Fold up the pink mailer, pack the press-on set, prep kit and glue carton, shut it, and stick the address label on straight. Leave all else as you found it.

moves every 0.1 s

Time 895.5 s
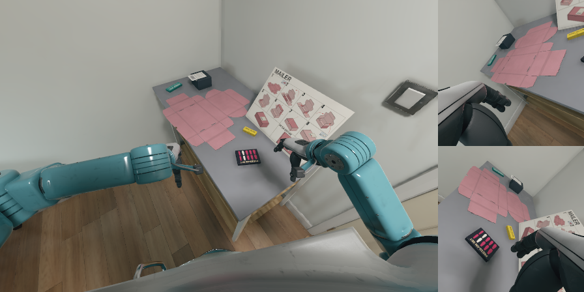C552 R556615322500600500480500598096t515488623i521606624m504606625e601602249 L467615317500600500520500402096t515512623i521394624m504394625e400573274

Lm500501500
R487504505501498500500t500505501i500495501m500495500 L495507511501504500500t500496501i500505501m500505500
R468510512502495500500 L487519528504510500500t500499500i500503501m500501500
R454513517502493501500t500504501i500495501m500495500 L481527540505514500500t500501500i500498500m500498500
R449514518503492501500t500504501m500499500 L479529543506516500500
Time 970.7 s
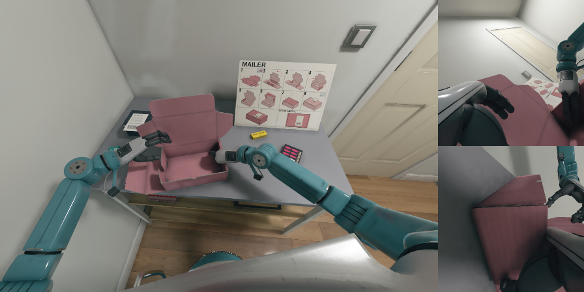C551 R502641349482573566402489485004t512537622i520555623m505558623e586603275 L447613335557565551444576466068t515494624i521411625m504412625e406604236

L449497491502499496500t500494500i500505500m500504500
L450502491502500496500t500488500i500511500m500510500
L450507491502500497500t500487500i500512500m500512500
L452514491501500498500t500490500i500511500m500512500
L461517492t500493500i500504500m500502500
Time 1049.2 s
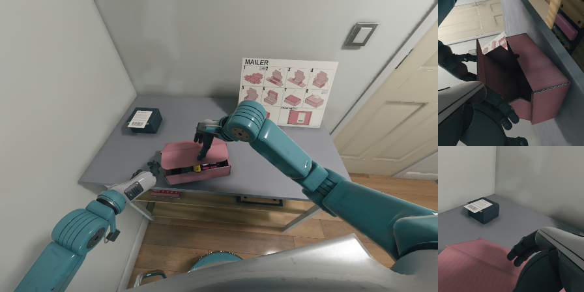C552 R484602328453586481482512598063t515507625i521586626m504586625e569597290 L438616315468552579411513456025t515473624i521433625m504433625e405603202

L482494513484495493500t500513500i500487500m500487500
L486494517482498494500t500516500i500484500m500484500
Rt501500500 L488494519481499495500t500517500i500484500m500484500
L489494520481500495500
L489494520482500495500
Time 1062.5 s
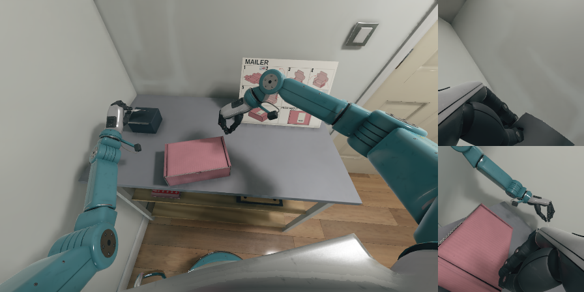C552 R508609354490600500400490501000t515541624i521551626m504549625e588566307 L407606379494543590503590457000t515460624i522450626m504448625e430602258

R501496501501498500500 L541476498499495500500
R501496501 L552471495499493500500
Rt501503499 L552474493499493500500
L551482487499494500500
L551489481499495500500e515508485
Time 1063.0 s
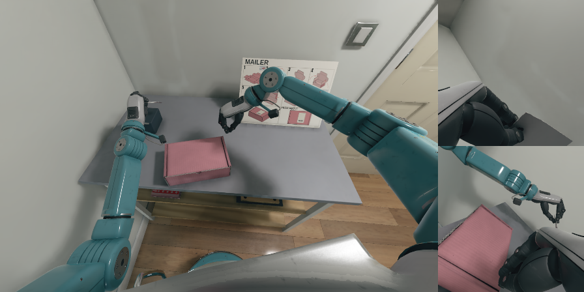C552 R509608354490600500400490499000t515541624i521551626m504549625e588565308 L431594376484544588508590456000t515460624i522450626m504448625e439607252

L550496474499495500500e512509481
L548502470499495500500e507508480
L545508467499496500500e503507480
L543511465500496500500t503488496m501504498e499506482
L542513464500496500500e496505485
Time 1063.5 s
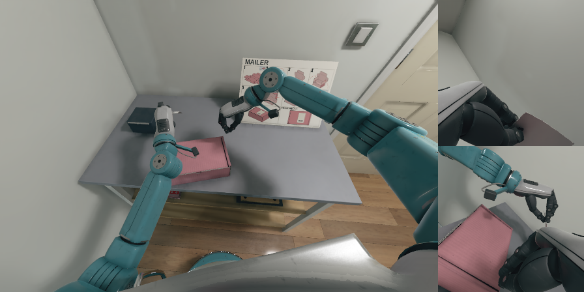C552 R509608354490600501400490499000t515541624i521551626m504549625e588565308 L454595362478546586511589456000t515460624i522450626m504448625e442611242

L541514464499497500500e495503490
L540516464499497500500e502503490
L540516463499496500500e513504487
Rt500503499 L541515463499496499500e514502491
L539513466499497499500e509500498
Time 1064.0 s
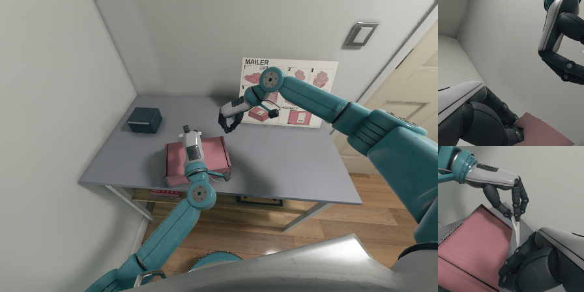C552 R509608354490600501400490499000t515541624i521551626m504549625e588565308 L478603340472547584515588456000t516460624i522450626m504448625e445613236

L524509479e504499502
L508504493
hold
hold
hold
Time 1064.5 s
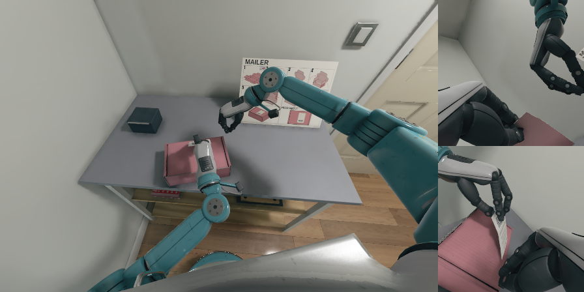C552 R509608354490600501400490499000t515541624i521551626m504549625e588565308 L484605335471547583516588456000t516460624i522450626m505448625e446613236

hold
hold
L500500501
hold
hold
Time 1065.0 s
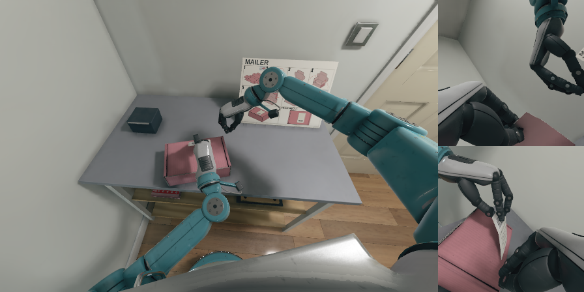C552 R509608354490600501400490499000t515541624i521551626m504549625e588565308 L484605335471547583516588455000t516460624i522450626m505448625e446613236

hold
L499508502500499501500
R497501499 L499515503
R483504497 L500517499500499500500
R466508494 L501517494
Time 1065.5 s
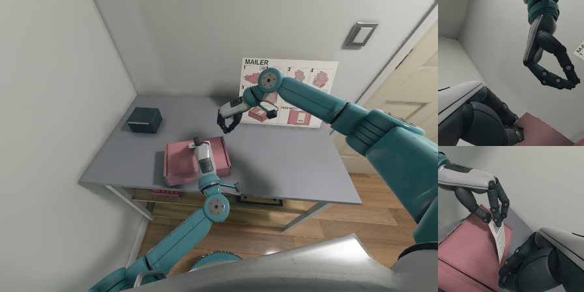C552 R506608353490600501400490499000t515541624i521551626m504549625e586566308 L484610335469547583516588456000t516460624i522450626m504448625e446613236

R458510492499500500500 L502517490
R457510492e471504507 L502518489
R457510492500500501500e470503506 L502520490
R460511493e471504504 L501519492
R475521495 L500512496
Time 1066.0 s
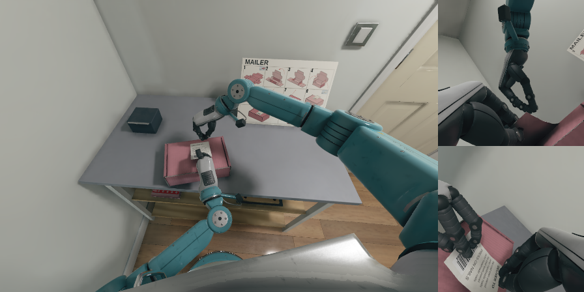C552 R484614349490599499401490499000t515541624i521551626m504549625e571568312 L485620330469547583516588456000t516460624i522450626m505448625e446613233

R491531498
R500526500
R501515500
R500508500
R500506500 L500500500
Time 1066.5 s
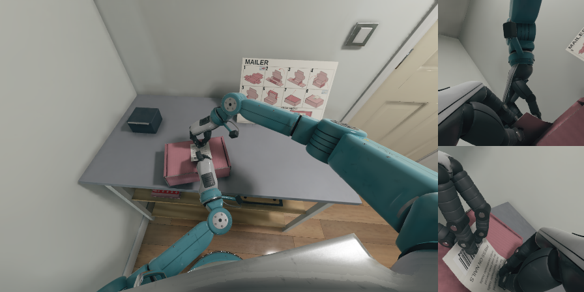C552 R481624349489599500401489499000t515541624i521551626m504549625e567573310 L485621330469547583516588456000t516460624i522450626m505448625e446613233

R500505500
Rt501508497i499494498m500498499
Rt502514495i499490496m501496498 Lt503487495
Rt502515494
R500505500t502514494m500497498
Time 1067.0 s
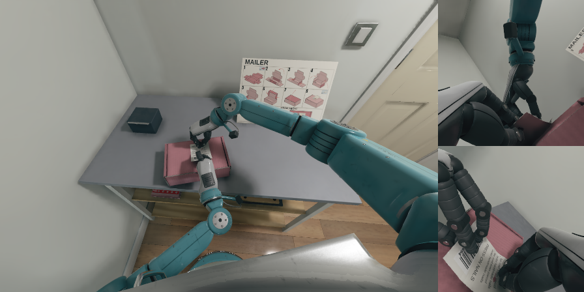C552 R481624349489599500401489499000t515542624i522550625m505548625e567573310 L485621330469547583516588456000t516460624i522450626m505448625e446613233

R500502499t501513494 L500499501t502494498i499505498m500502499
R500496498i499491496 L499498502t500501500i500501500m500501500
R502492490t501508496i499494497m500498499 L499497503i500499500m500499500
R504490478t500500499i500500499m500501500 L499497503t500502500i500498501m500498500
R505498476t500499500i500501500 L499497502t500502500i500497501m500497500
